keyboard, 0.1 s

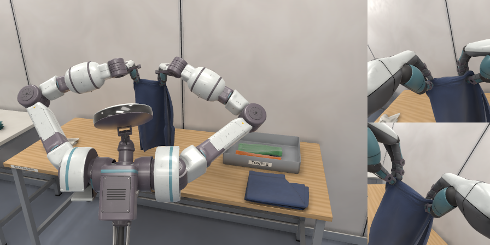R -138 511 1770, -26 86 44, -18 -49 85, 5, tips 23 48 151, 30 74 154, 6 73 153. L -273 480 1744, 25 81 53, 18 50 -85, 2, tips 21 -48 152, 30 -69 154, 6 -71 154. Base. Camera 1799, -1 40 92, 100 2 0

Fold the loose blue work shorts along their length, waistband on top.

R> x5 L> x2 B -2 -2 -2.6
